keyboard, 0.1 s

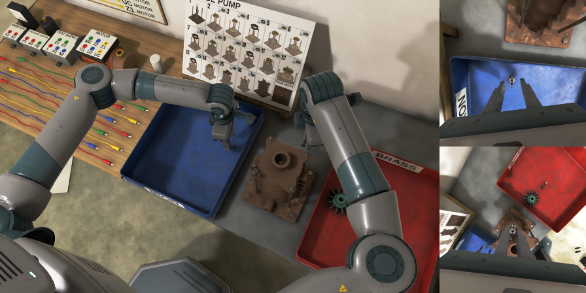R 127 904 413, 0 100 0, 4 0 -100, 17. L -104 1104 535, 0 100 -1, -22 -1 -98, 42. Base. Camera 1980, -11 90 42, 99 12 0

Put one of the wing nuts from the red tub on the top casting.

R> f9 x16 L> f9 w1
